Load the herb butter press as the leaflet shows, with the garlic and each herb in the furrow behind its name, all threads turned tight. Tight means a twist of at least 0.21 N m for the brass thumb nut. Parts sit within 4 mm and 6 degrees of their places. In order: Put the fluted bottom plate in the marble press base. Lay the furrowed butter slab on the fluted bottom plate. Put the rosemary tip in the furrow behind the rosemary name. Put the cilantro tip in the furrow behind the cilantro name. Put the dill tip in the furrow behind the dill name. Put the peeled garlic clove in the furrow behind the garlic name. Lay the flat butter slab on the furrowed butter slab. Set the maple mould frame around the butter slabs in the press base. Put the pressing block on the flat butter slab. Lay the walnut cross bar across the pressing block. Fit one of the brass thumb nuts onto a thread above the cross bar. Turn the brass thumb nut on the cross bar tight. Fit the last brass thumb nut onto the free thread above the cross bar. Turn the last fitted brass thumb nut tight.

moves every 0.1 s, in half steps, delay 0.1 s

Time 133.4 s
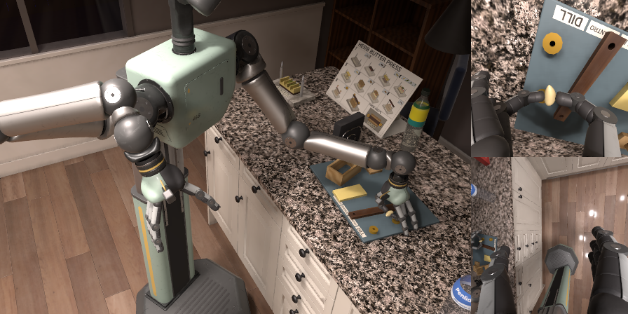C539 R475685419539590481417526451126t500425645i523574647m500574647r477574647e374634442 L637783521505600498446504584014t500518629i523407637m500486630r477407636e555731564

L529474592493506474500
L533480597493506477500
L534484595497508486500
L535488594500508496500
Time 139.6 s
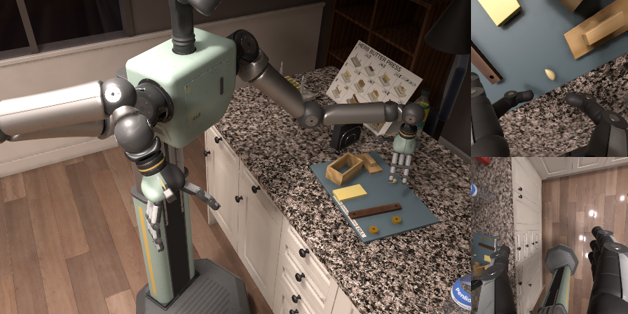C539 R475685419539590480417526451126t500425645i523574647m500574647r477574647e374634442 L656775573500600500533500594045t500533629i523397629m500469630r477398629e569724584

L496496502500538500500
L496494502500538500500
L497490501500536500500
L497490501500536500500
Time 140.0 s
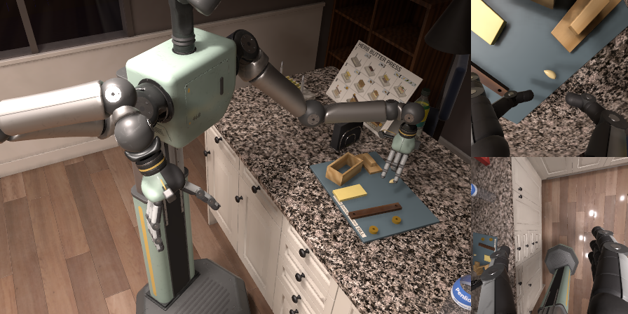C539 R475685419539590480417526451126t500425645i523574647m500574647r477574647e374634442 L656773573500600500561500579045t500533629i523397629m500469630r477398629e571722584

L497490501500538500500
L497492501500536500500e504496498
L497498501500536500500
L496518500500534500500
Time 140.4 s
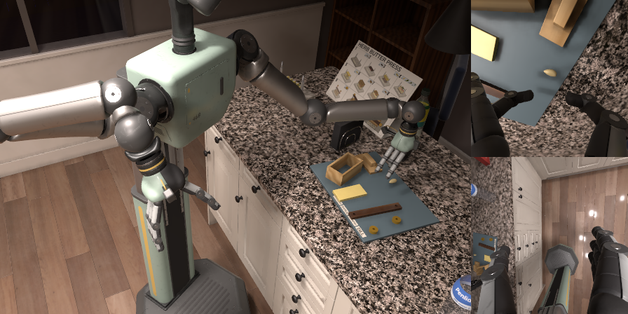C539 R475685419539590480417526451126t500425645i523574647m500574647r477574647e374634442 L656772573500600500579500561045t500533629i523397629m500469630r477398629e572721584

L497546501500528500500
L498560503500520500500
L500552504
L498534503
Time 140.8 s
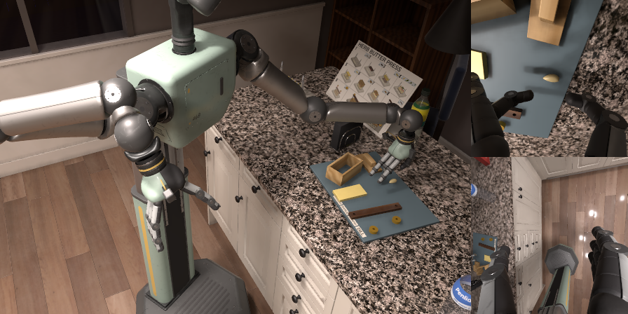C539 R475685419539590481417526451126t500425645i523574647m500574647r477574647e374634442 L656782573500600500589500545045t500533629i523397629m500469630r477398629e572721587

hold
L497500501
hold
hold
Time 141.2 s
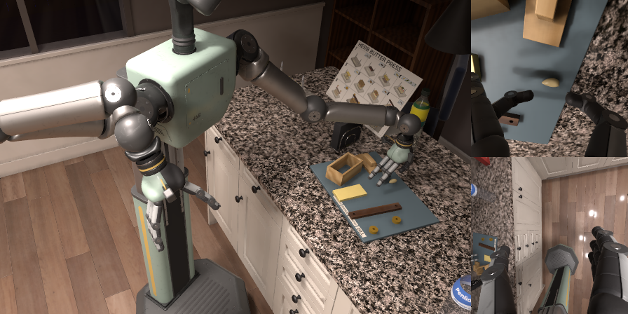C539 R475685419539590480417526451126t500425645i523574647m500574647r477574647e374634442 L656785573500600500589500546045t500533629i523397629m500469630r477398629e572721589

hold
hold
L498498499
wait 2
L497496501
hold
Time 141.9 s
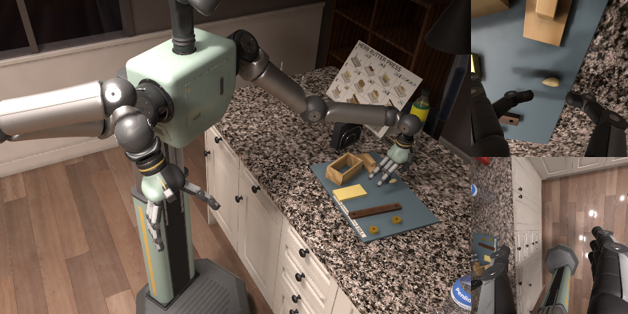C539 R475685419539590480417526451126t500425645i523574647m500574647r477574647e374634442 L656785573500600500589500546045t500533629i523397629m500469630r477398629e572721589

L497500501500502500500
L498510503500504500500
L500522504500506500500
L500534504501508498500
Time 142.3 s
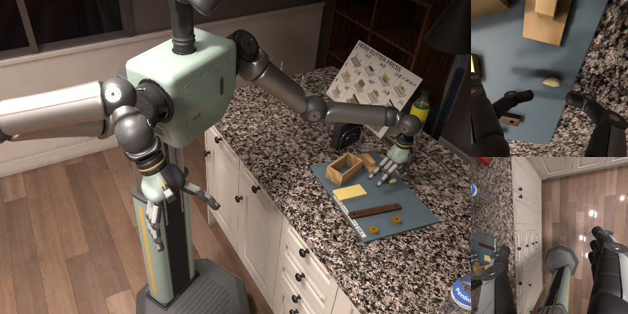C539 R475685419539590480417526451126t500425645i523574647m500574647r477574647e374634442 L656786573500600500590500544045t500533629i523397629m500469630r477398629e572721589

L500538504501508498500
L498534503
L499522502
L499510502
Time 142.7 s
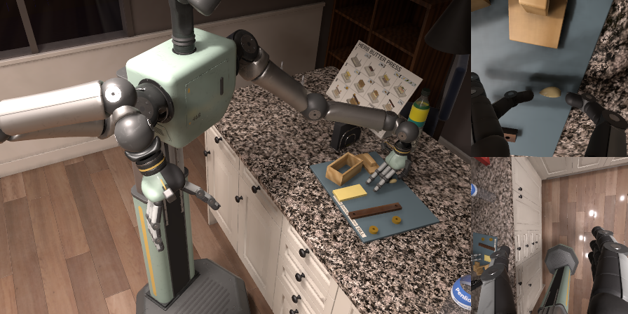C539 R475685419539590480417526451126t500425645i523574647m500574647r477574647e374634442 L656795573500600500592500540045t500533629i523397629m500469630r477398629e573719591

hold
hold
L496500502t500494500m500503500
Lt500493500m500507500
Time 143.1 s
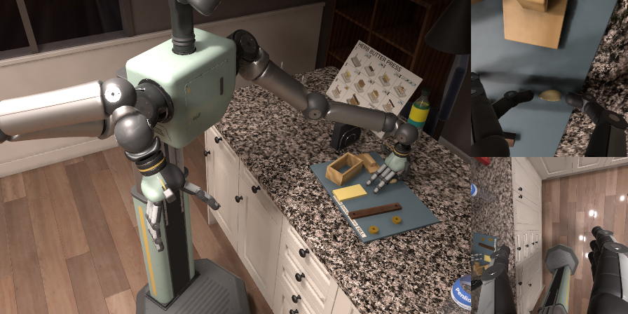C539 R475685419539590480417526451126t500425645i523574647m500574647r477574647e374634442 L656796573500600500592500540045t500532629i523397629m500469630r477398629e574719591

Lm500510501
Lt500496500m500504501
Lt500497500m500504500
Lt500502500m500501500
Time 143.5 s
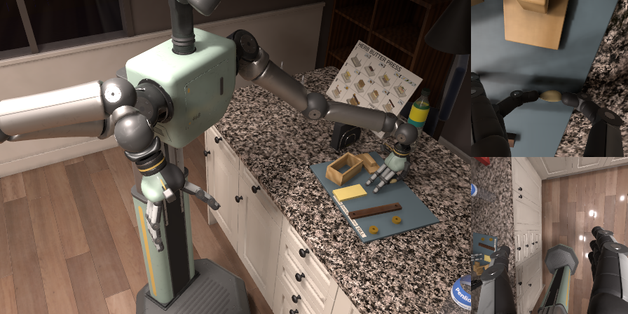C539 R475685419539590480417526451126t500425645i523574647m500574647r477574647e374634442 L656796573500600500592500540032t500526629i523397629m500477630r477398629e573719591

Li500501501r500501501
Li500502501r500502502
Lt500500499m500502500r500503502
Li500502501r500502502
Lt500499500i500502502
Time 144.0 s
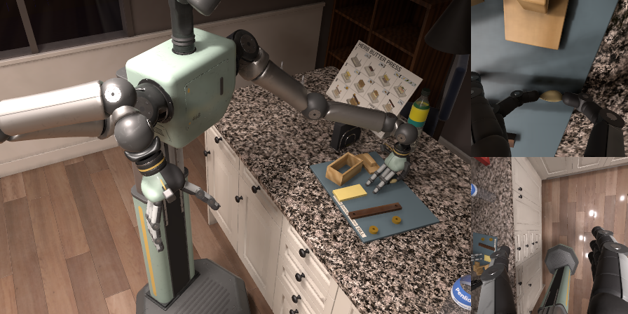C539 R475685419539590480417526451126t500425645i523574647m500574647r477574647e374634442 L656796573500600500592500540033t500528629i523399630m500478630r477399631e573719591

Lt500499500
Lr500502501
Lr500501500
Lm500502500r500501501
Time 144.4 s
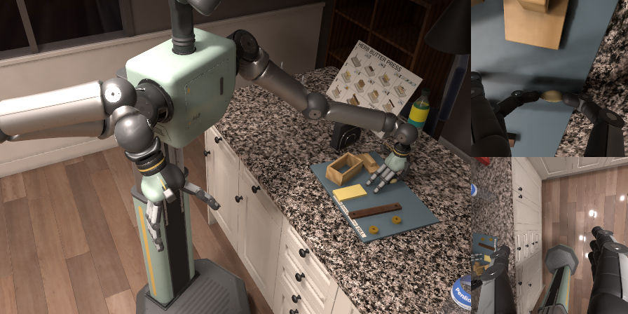C539 R475685419539590480417526451126t500425645i523574647m500574647r477574647e374634442 L656796573500600500592500540032t500528629i523399631m500478630r477400631e574719591

Lr500501501
L499498502
L499496502
L499492502
L497488501t500498500
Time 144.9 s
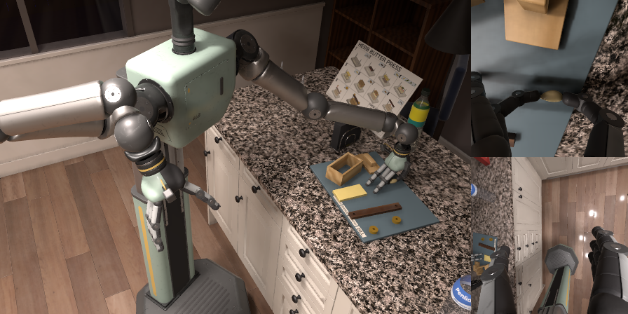C539 R475685419539590480417526451126t500425645i523574647m500574647r477574647e374634442 L656795573500600500592500540031t500527629i523400631m500479631r477400632e574719591

L497480501499500497500
L497466501499500490500t500498500i500497497r500497497
L494450501497500482500t500499500
L494458501t500499500i500499499m500501500r500498499
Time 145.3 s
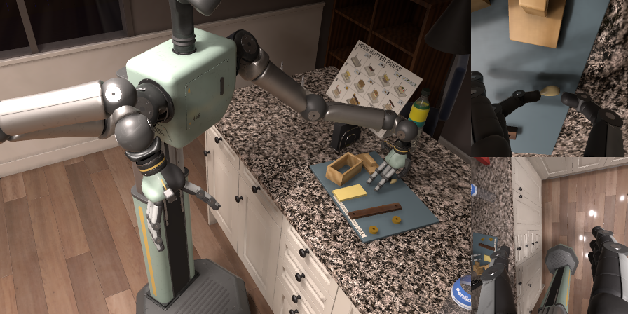C539 R475685419539590480417526451126t500425645i523574647m500574647r477574647e374634442 L656791573503600500592497540028t500526629i523400632m500480631r477401632e571722591

Lt500497500i500498499m500499500r500498499
L498496499500500500500t500499500i500499500m500501500r500500501
Lt500497500m500499500r500500499
Lr500500499
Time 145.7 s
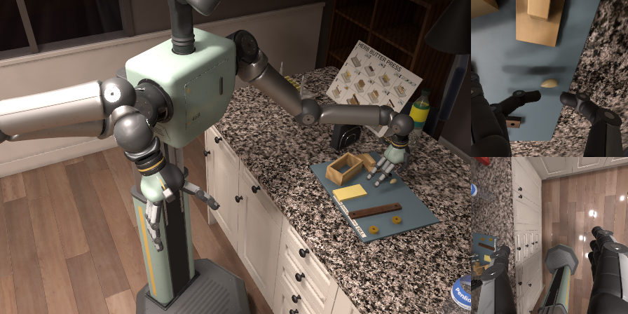C539 R475685419539590480417526451126t500425645i523574647m500574647r477574647e374634442 L656786573509600499591492540027t500524629i523397629m500480631r477397629e568726591

Lr500499499
Lt500500499i500498498m500499500
L497484501t500504500i500498498m500495500
L497466501t500508500m500492500
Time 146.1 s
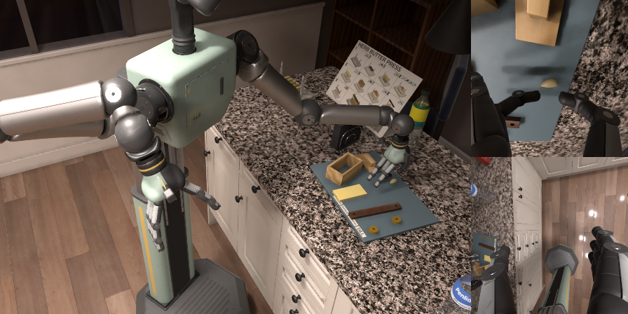C539 R475685419539590480417526451126t500425645i523574647m500574647r477574647e374634442 L656786573509600499591492540026t500523629i523399631m500479631r477397629e568726591

L497446501499496502500t500509500m500491500
L497432501500492504500m500494500
L500446500500482507500i500497497
L502476501500472512500
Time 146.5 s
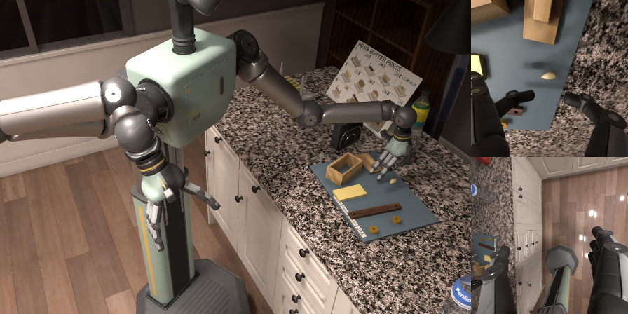C539 R475685419539590480417526451126t500425645i523574647m500574647r477574647e374634442 L656776573508600499590493543042t500530629i523399631m500470631r477397629e569724586

L500518500500474512500
L502550501500482507500
L500560504500490504500
L497550505
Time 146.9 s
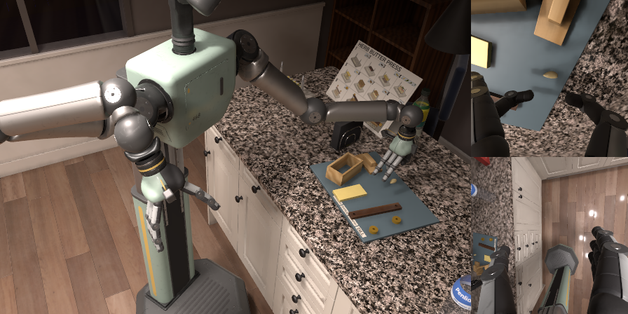C539 R475685419539590481417526451126t500425645i523574647m500574647r477574647e374634442 L656778573501600500582499558045t500532629i523399631m500469631r477397629e572721587

L498528503501500498500
L497508501
hold
L497498501
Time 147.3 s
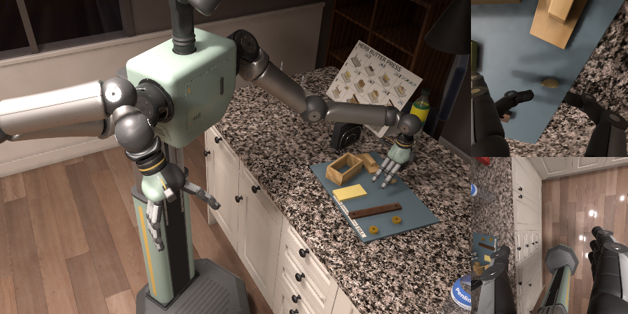C539 R475685419539590480417526451126t500425645i523574647m500574647r477574647e374634442 L656786573500600500581500559045t500532629i523399631m500469631r477397629e572721589

hold
L499508502
L499518502499504502500
L499530502499506502500
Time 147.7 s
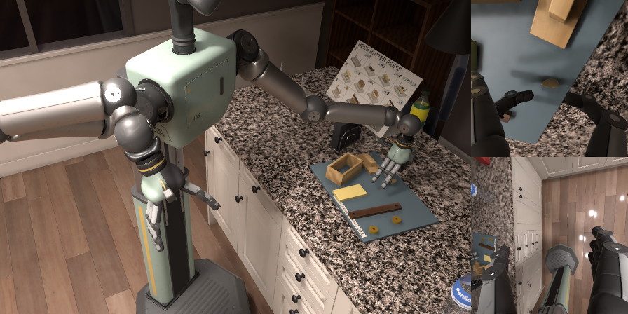C539 R475685419539590480417526451126t500425645i523574647m500574647r477574647e374634442 L656787573500600500581500559045t500532629i523399631m500469631r477397629e573720590

L499538502500506500500
L500536500
L500524500
L499512502
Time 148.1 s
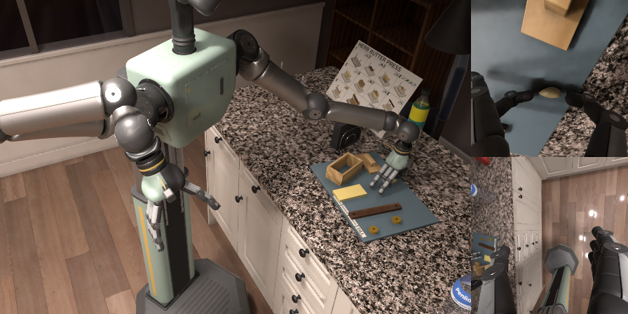C539 R475685419539590480417526451126t500425645i523574647m500574647r477574647e374634442 L656794573499600500583501556045t500532629i523399631m500469631r477397629e574719591

L496504502
hold
Li500498498
hold
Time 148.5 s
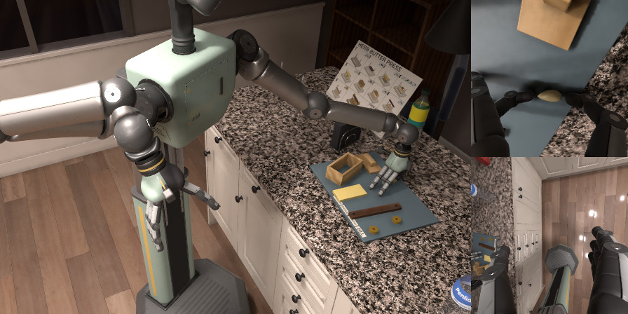C539 R475685419539590480417526451126t500425645i523574647m500574647r477574647e374634442 L656796573500600500583500556045t500532629i523399631m500470630r477397629e574718591

L497500501
L496498500i500497497
hold
L497500501
Li500496496m500499501
hold
Li500496495
Li500497497
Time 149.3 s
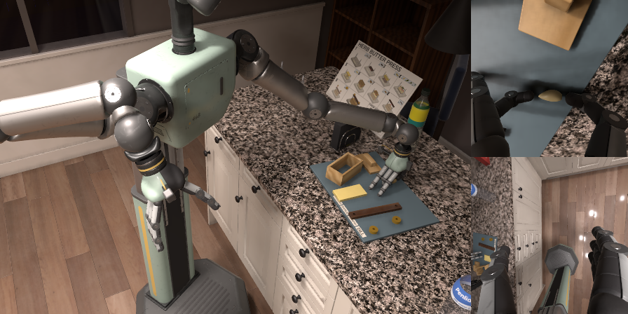C539 R475685419539590480417526451126t500425645i523574647m500574647r477574647e374634442 L656796573500600500583500556045t500532629i523399631m500470630r477397629e574719591

Li500498498
hold
L498496499501500498500m500499502
Li500498498m500498502
L499500502
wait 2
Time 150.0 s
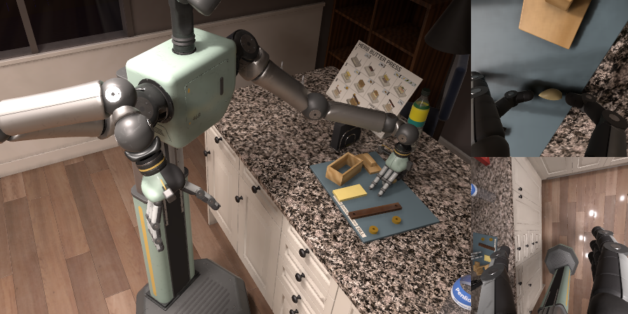C539 R475685419539590481417526451126t500425645i523574647m500574647r477574647e374634442 L656795573500600500583500556046t500532629i523400631m500469631r477397629e574719591

hold
L496500502
L496498502498502499500m500499500
hold
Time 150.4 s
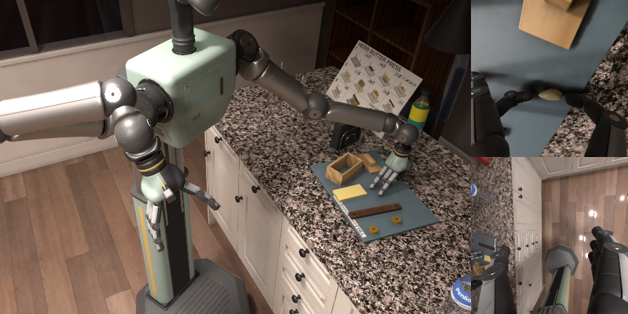C539 R475685419539590480417526451126t500425645i523574647m500574647r477574647e374634442 L656795573500600500583500555046t500532629i523400631m500469631r477397629e573719591

L498500503
hold
Lm500501500
Li500497497
hold
Lt500496500m500502500
L497500501t500493500m500505500
Lm500505500
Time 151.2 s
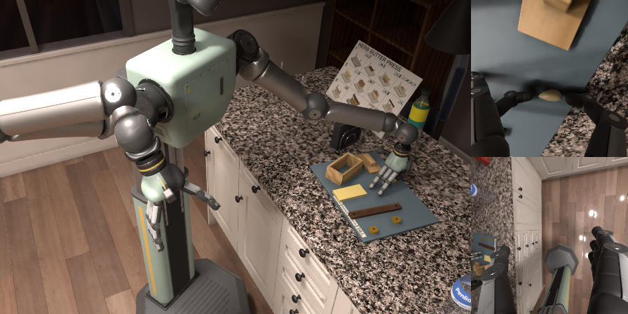C539 R475685419539590480417526451126t500425645i523574647m500574647r477574647e374634442 L656796573500600499583500555045t500532629i523400631m500469631r477397629e573719591

Lt500495500m500505500
L499500502m500505500
Lt500498500m500505500
Lt500498500m500504500
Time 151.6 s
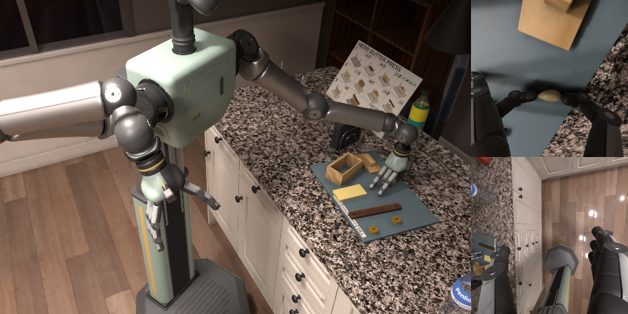C539 R475685419539590480417526451126t500425645i523574647m500574647r477574647e374634442 L656796573500600499583500555032t500526629i523400631m500476630r477397629e574719591

Lt500502500i500498498m500500499r500501501
Li500499499r500502502
Lr500503502
Lt500500499m500502500r500503502
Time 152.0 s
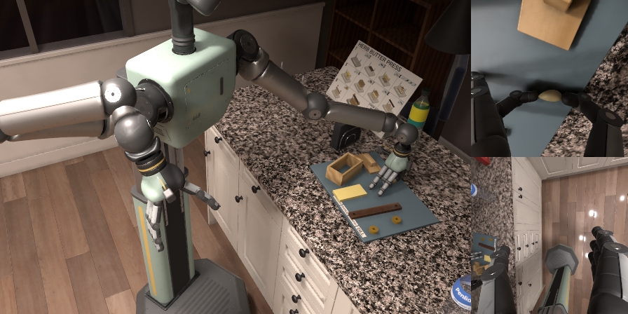C539 R475685419539590480417526451126t500425645i523574647m500574647r477574647e374634442 L656796573500600499583500555033t500527629i523400631m500476630r477399631e574719591

Lt500499500
hold
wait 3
Lr500500501
hold
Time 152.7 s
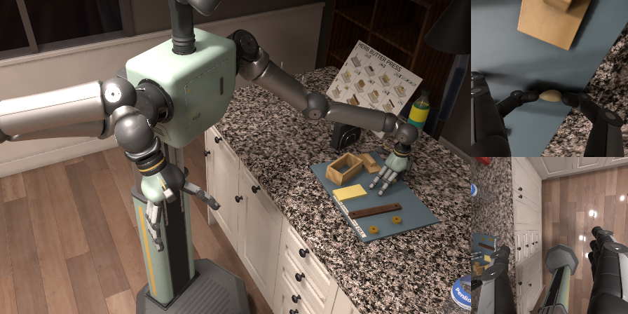C539 R475685419539590480417526451126t500425645i523574647m500574647r477574647e374634442 L656796573500600499583500555032t500527629i523400631m500477630r477400631e574719591

Lr500501501
Lr500501500
Lr500500499
Lr500501501
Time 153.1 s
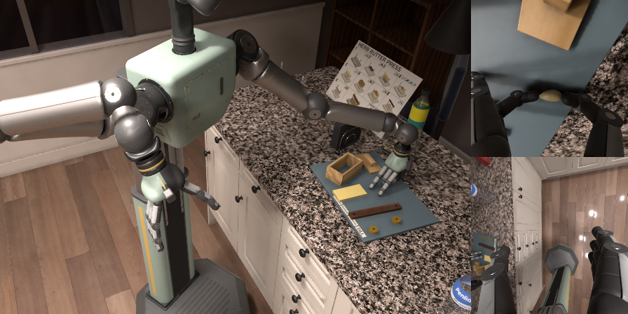C539 R475685419539590480417526451126t500425645i523574647m500574647r477574647e374634442 L656796573500600499583500555032t500527629i523400632m500477630r477401632e574719591

L497496501
L497490501r500501501
L499484502501500498500i500499499
L497472501500500493500
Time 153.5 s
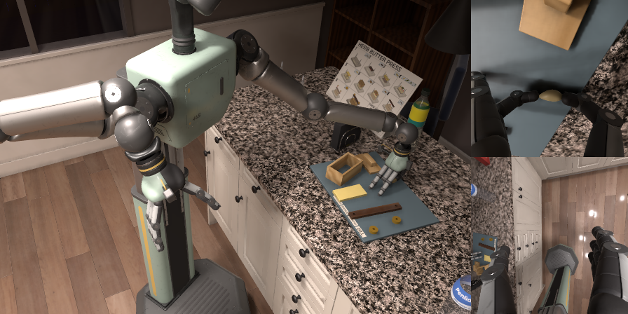C539 R475685419539590480417526451126t500425645i523574647m500574647r477574647e374634442 L656795573500600500583500555032t500527629i523401632m500477630r477401632e573719591

L496458500499500487500
L493436503497498479500
L490416508497494472500e446554484
L484412518498488470500e442554480
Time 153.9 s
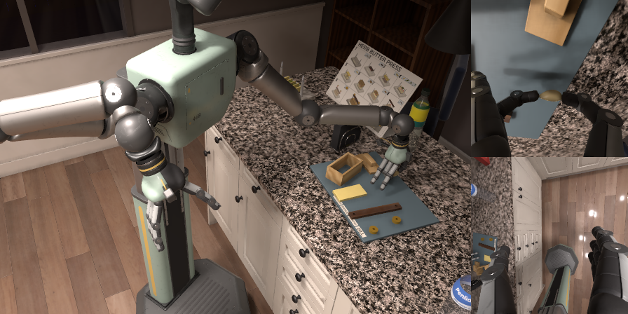C539 R475685419539590480417526451126t500425645i523574647m500574647r477574647e374634442 L656783573513599498582490556032t500527629i523402633m500477630r477401632e568726591

L480416528498480473500
L477430535498474477500
L476442542497472482500
L475450546498470485500
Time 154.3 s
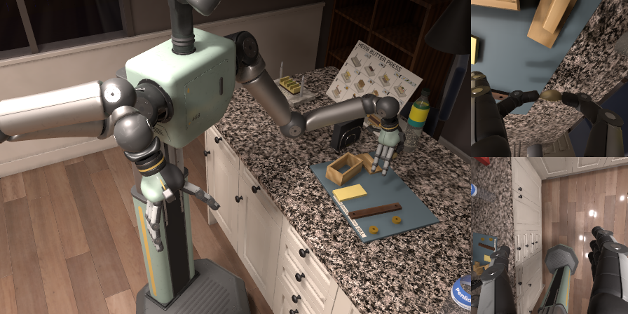C539 R475685419539590481417526451126t500425645i523574647m500574647r477574647e375634442 L652767580532595501568476569032t500527629i523402633m500477630r477401632e556736587

L475454546497468486500
L475458546494468487500
L474458548492468486500
L473460547494468484500
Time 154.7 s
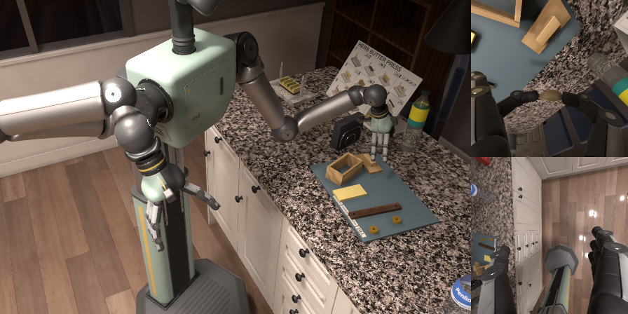C539 R475685419539590480417526451126t500425645i523574647m500574647r477574647e375634442 L647757590542591507547472584032t500527629i523402633m500477630r477401632e549741586

L474460545494470484500
L476460544492470486500
L478462543492472486500
L483472534493480488500
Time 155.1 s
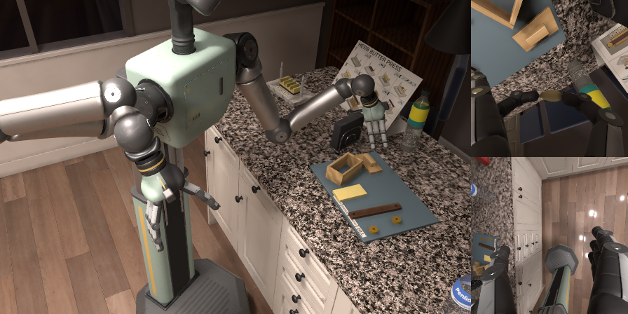C539 R475685419539590481417526451126t500425645i523574647m500574647r477574647e375634442 L642748599550586512523473594032t500527629i523402633m500477630r477401632e543744588

L488482523495488492500
L492490512498494496500
hold
hold
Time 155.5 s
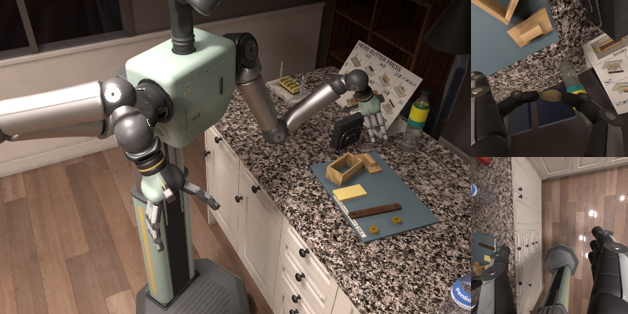C539 R475685419539590480417526451126t500425645i523574647m500574647r477574647e375634442 L640744603553583514514475596032t500527629i523402633m500477630r477401632e541745589

hold
hold
hold
L501500503
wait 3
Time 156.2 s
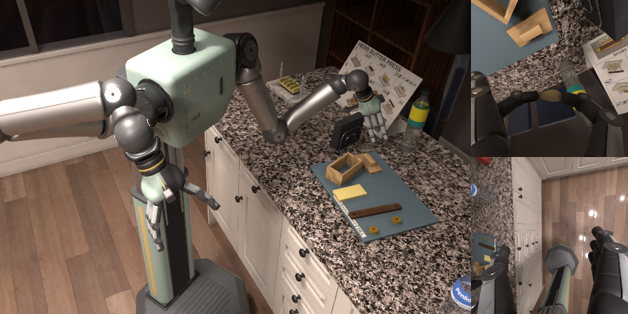C539 R475685419539590481417526451126t500425645i523574647m500574647r477574647e375634442 L640745604553583514514475596032t500527629i523402633m500477630r477401632e541745589

B496502500
B486507500
B472514500
B460520500
B453523500
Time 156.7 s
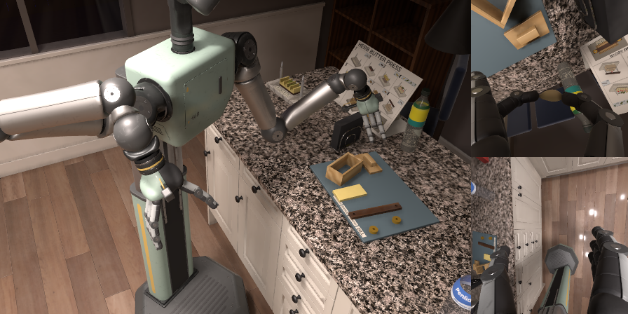C539 R472686425539590481416526451126t500425645i523574647m500574647r477574647e369635453 L637745610553583515514474596032t500527629i523402633m500477630r477401632e535745599

L493498515 B453523500
B459520500
B470515500
B485508500
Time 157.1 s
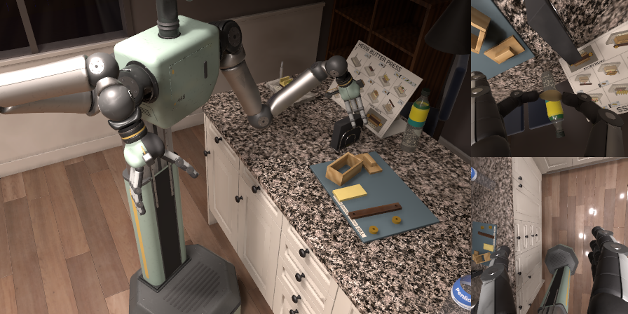C539 R460684447540590480417526451126t500425645i523574647m500574647r477574647e361634467 L626744631554583514514476596032t500527629i523402633m500477630r477401632e527745614

hold
hold
hold
hold
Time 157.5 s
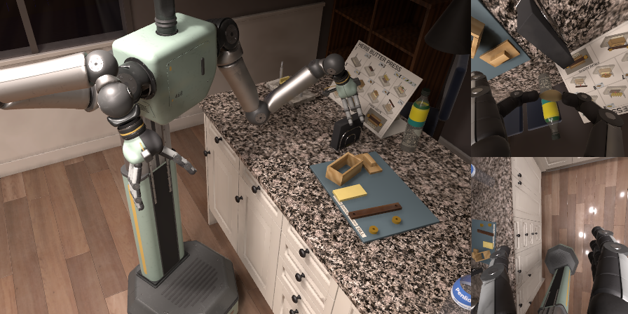C539 R461685447539590481416526451126t500425645i523574647m500574647r477574647e360634470 L626745632553584514514475596032t500527629i523402633m500477630r477401632e526745618

hold
hold
hold
hold
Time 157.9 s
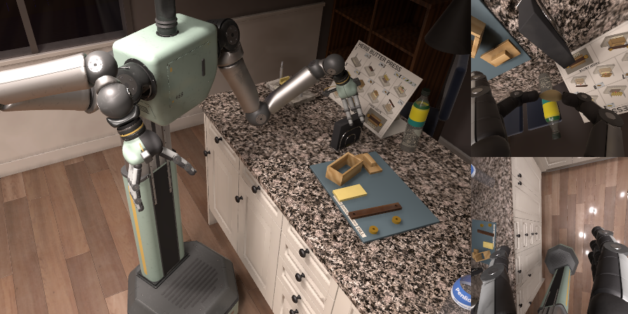C539 R460685449539590480417526451126t500425645i523574647m500574647r477574647e359634471 L625744633553583514514475596032t500527629i523402633m500477630r477401632e526745618

hold
L499498502500498500500t500499499
L492496521496492500500
L488496542491484499500
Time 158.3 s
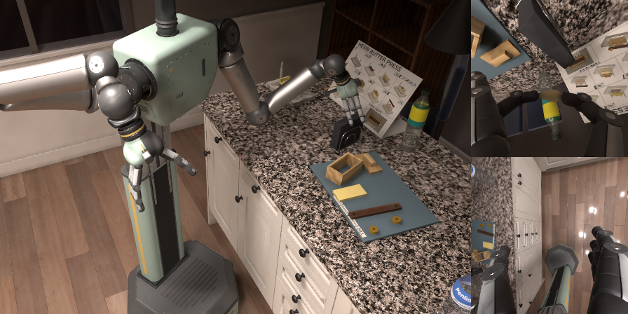C539 R460685448539590481417526451126t500425645i523574647m500574647r477574647e360634471 L625745633553584514513475596032t500526629i523402633m500477630r477401632e526745618

L484496566487474499500
L481494585482464498500
L478494598479458499500
L475494603479456499500
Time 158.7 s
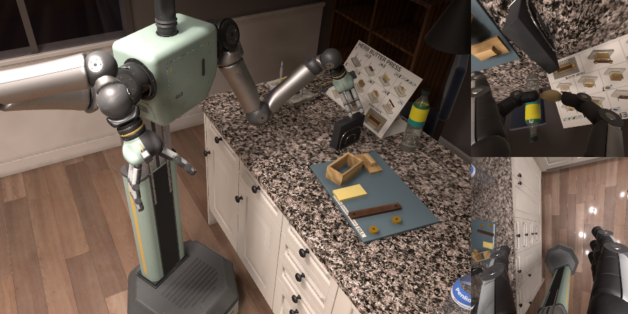C539 R460685448539590480417526451126t500425645i523574647m500574647r477574647e360634471 L622744646551584516495484599031t500526629i523402633m500477630r477401632e526745618

L476494601482456498500
L474492604482454498500
L471496605481454497500
L470500602481454497500
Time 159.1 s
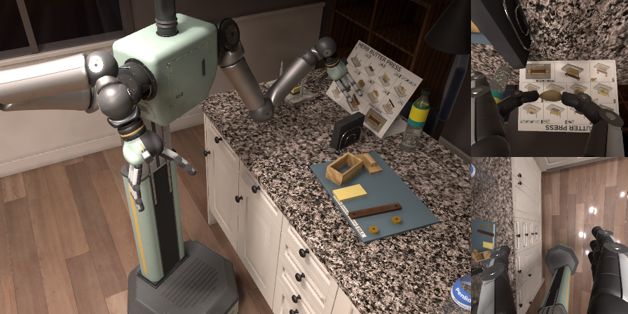C539 R460685448539590481417526451126t500425645i523574647m500574647r477574647e360634471 L617743668546587520462499593031t500526629i523402633m500477630r477401632e529743622

L470506599482452498500
L465508599481452500500
L459516597478452500500
L457520594480452502500
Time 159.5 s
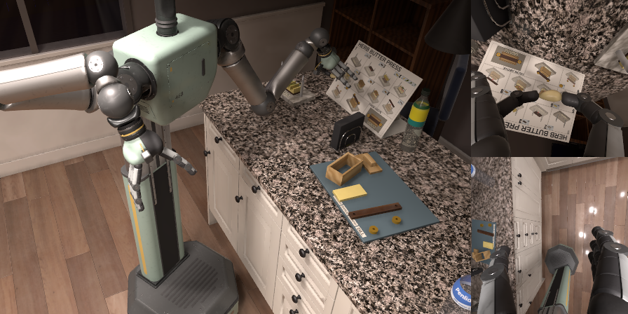C539 R460685448539590481417526451126t500425645i523574647m500574647r477574647e360634471 L609744692539590522429514569031t500526629i523402633m500477630r477401632e532741633

L457526589482454503500
L454530587481454504500
L451536585481452504500
L447540583481452507500
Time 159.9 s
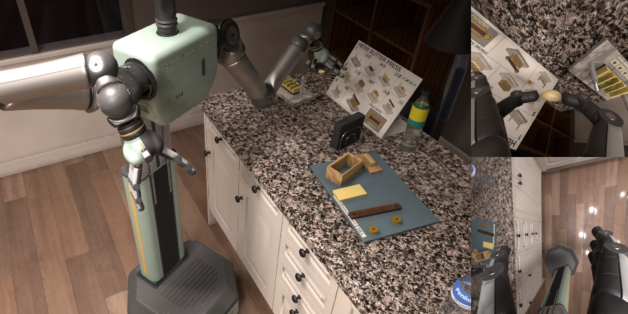C539 R460685449539590481417526451126t500425645i523574647m500574647r477574647e360634471 L599751712529594520409520536031t500526629i523402633m500477630r477401632e530739645

L446544577483454508500
L445546574483454508500
L445548572485456509500
L445548572485454512500
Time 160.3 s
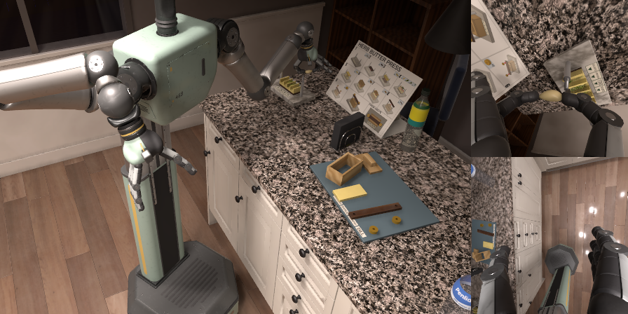C539 R460685449539590481417526451126t500425645i523574647m500574647r477574647e360634471 L589760727518597516402518504031t500526629i523402633m500477630r477401632e527737653

L445550572487454513500
L446550570490454512500
L445548567491456511500
L449544562492460512500
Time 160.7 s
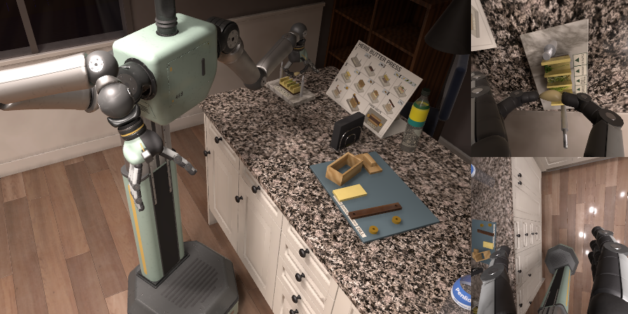C539 R460685449539590481417526451126t500425645i523574647m500574647r477574647e360634471 L577771742505599509405508468031t500526629i523402633m500477630r477401632e523732666

L466536542496472510500
L481530523498484506500
L490516508
hold
